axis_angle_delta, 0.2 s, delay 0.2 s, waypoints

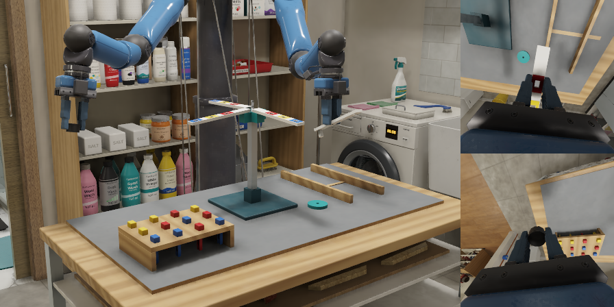R 632 -641 282, 21 -16 -97, -20 96 -20, 33. L 676 88 249, 12 -3 -99, -20 98 -5, 23. Base. Camera 2213 -791 612, -91 33 -26, 35 94 0

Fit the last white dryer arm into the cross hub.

right position: 0.0 0.0 0.0; rotation: 0.64 0.70 -0.31 0.6; gripper: 2.1
left position: 1.5 -2.8 4.0; rotation: -0.40 -0.05 0.91 26.8; gripper: 1.2
base: 0.0 0.0 0.0
